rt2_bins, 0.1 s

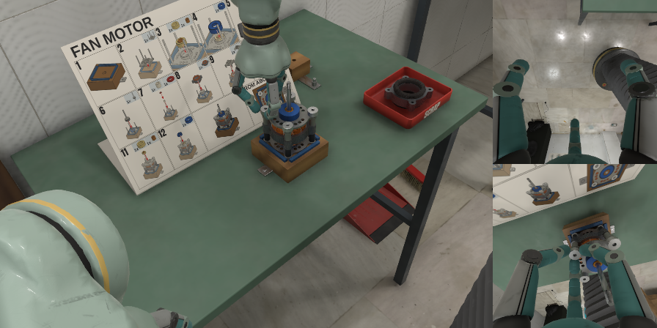R 617 -263 127, 0 0 -100, -98 -19 0, 17, tips 0 -17 146, 14 8 146, -15 8 146. L 539 290 231, 0 0 -100, 0 -100 0, 142, tips 0 82 147, 71 -41 147, -71 -41 147. Base. Camera 377 362 676, 29 -63 -72, -93 -35 -7

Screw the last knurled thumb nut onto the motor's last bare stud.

0 128 128 128 129 126 165 226 128 126 129 128 128 128 128 128 128 128 128 128 128 128 128 0 128 128 128 128 128 128 128 128 128 128 128 128
